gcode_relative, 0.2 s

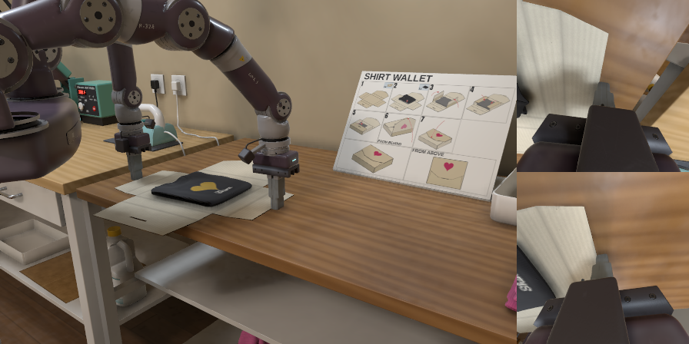R 550 0 12, 1 -1 -100, 62 -78 1, 0. L 253 365 12, 0 0 -100, -63 78 0, 0. Base. Camera 235 -951 397, 26 92 -29, 96 -29 -4

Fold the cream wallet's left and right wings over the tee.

T1 G91 G1 X2.0 Y-1.6 Z4.7
T2 G91 G1 X0.4 Y-0.3 Z4.4
